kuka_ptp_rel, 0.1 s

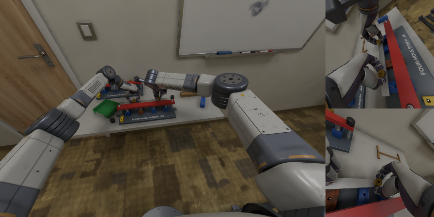R joints 90 13 -100 65 57 -77 88, 716 -77 55, 0 0 -100, 88 -47 0, 25, tips 15 26 124, 24 65 125, 6 65 125, -10 40 66, -21 39 60. L joints 76 14 -62 40 92 -73 -55, 716 81 56, 0 0 -100, -28 96 0, 25, tips 15 -26 124, 24 -67 125, 6 -65 125, -10 -40 66, -21 -39 60. Torso joints 557. Base. Head -9 44. Camera 132 -13 517, 71 -12 -69, -16 -99 0

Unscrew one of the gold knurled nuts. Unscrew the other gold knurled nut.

R: PTP_REL {A1 -0.04, A2 -0.06, A3 0.01, A4 -0.15, A5 0.01, A6 0.05, A7 -0.08}
R: GRIP(15.5)
R: SET_thumb({thumb_x 1.1, thumb_y 9.5, thumb_z -2.0})
R: SET_index({index_x 0.0, index_y -5.6, index_z -1.0})
R: SET_middle({middle_x 0.0, middle_y -4.4, middle_z -1.9})
R: SET_ring({ring_x 0.3, ring_y 0.6, ring_z -1.5})
R: SET_little({little_x -0.2, little_y 0.1, little_z -2.0})
L: PTP_REL {A1 0.03, A2 -0.12, A3 0.01, A4 -0.28, A5 0.02, A6 -0.01, A7 -0.15}
L: GRIP(22.7)
L: SET_thumb({thumb_x 0.1, thumb_y 3.9, thumb_z 0.1})
L: SET_index({index_x 0.0, index_y 1.4, index_z 0.0})
